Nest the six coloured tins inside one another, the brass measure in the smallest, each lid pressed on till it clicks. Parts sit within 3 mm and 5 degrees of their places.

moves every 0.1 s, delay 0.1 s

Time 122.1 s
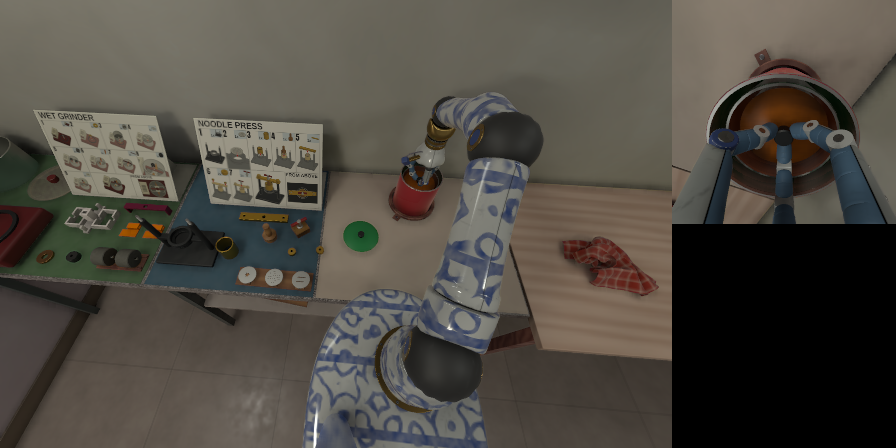C558 R573667398500600500514500599015t500484645i514508645m488507645e565568326 E505558

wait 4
R500499500t500513494i484491491m516491491
R500500500t500501500i499500500m501500500
Rt500499500i501500500m499500500
Rt500499500i501501500m499501500
R500500500t500498499i501501499m499501499
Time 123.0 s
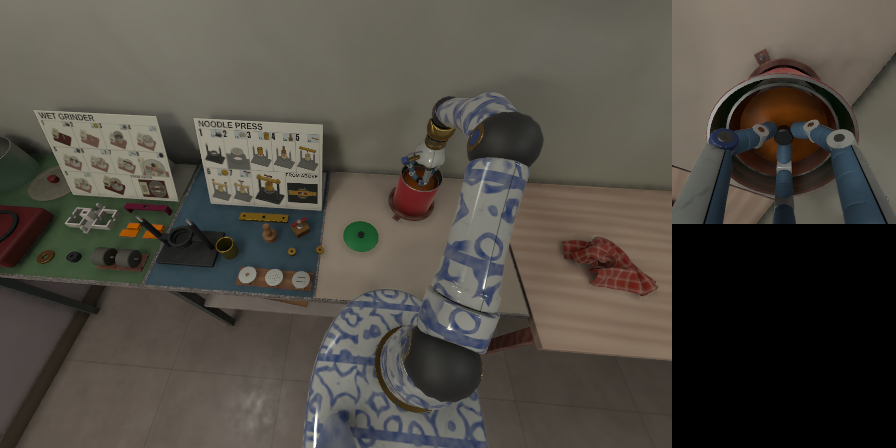C558 R573667398500600500514500599019t500481646i516509646m486508646e565568326 E505558

R500497500t500498499i502501499m498501499
R500490500t500490500i508504500m490506500
R500482499t500489501i510505501m488506501
R498471495502500499500t500492501i508505501
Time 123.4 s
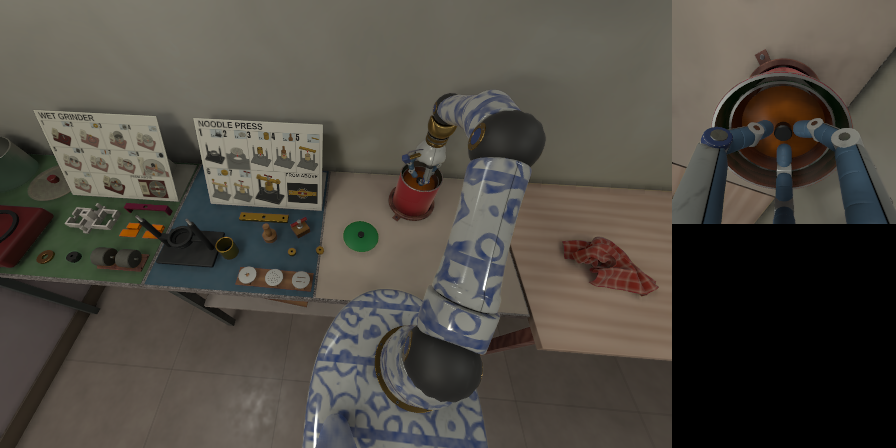C558 R573664398500600500513500599031t500475646i520511646m481511646e564567325 E505558

R496465490506500498500i505503501m495503501
R490474478511500498500t500499500
R483488467515500497500m499501500
R478499463517499497500
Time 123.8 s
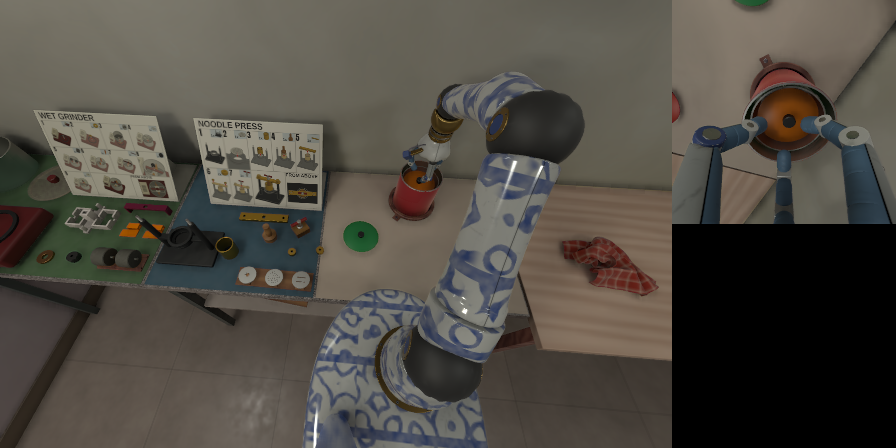C558 R570652392503599513513487598044t500470646i526515647m474515647e561554315 E505558

R474507462517499498500
R471513463515499499500
R467516465513499500500
R463518469506498502500
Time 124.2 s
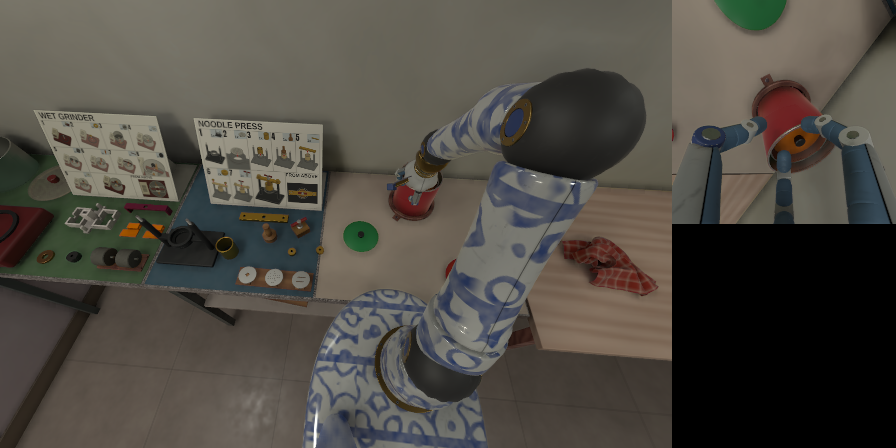C558 R558655376506592538511462592045t500470646i526515647m473516646e552539298 E505558

R460519473498498504500
R461521478491498504500
R461523483486498503500
R462525488482499502500
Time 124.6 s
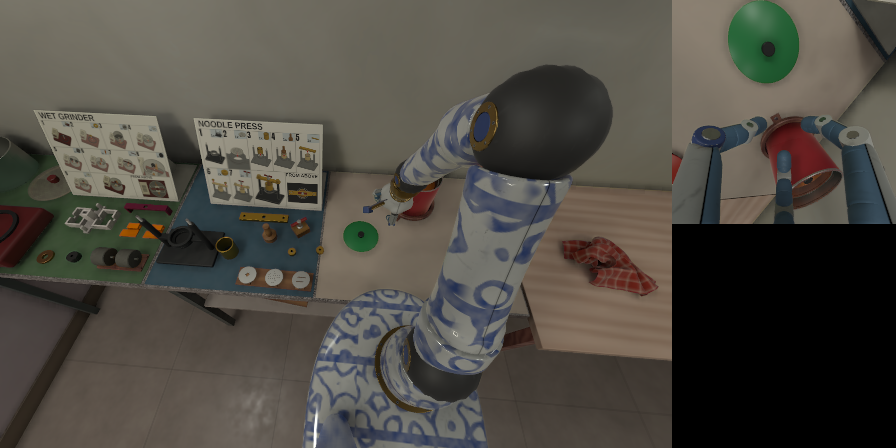C558 R540664365500594533510467594045t500469646i526515647m473516646e544538297 E505558

R465527492481499501500
R471531494482499500500
R477533496484499499500
R486528498490500499500
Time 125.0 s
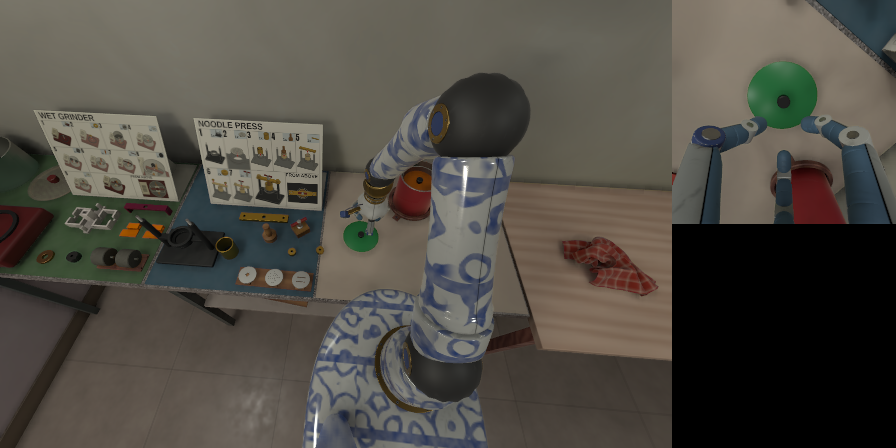C558 R526677360499600506509494599045t500469646i526515647m473516646e540546310 E505558

R495520500
R500510500499500500500
hold
hold
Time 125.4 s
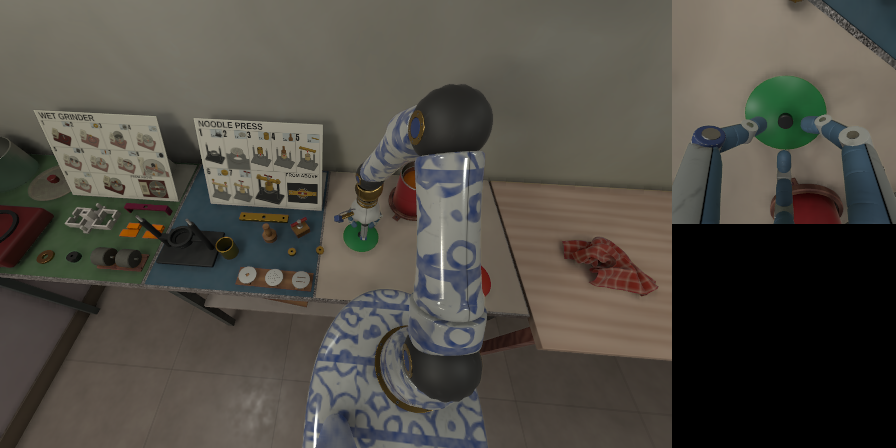C558 R523685360500600499509501600045t500469646i526515647m473516646e537554319 E505558

hold
hold
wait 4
R499506501t500504500i495497500m504498500
R499512501
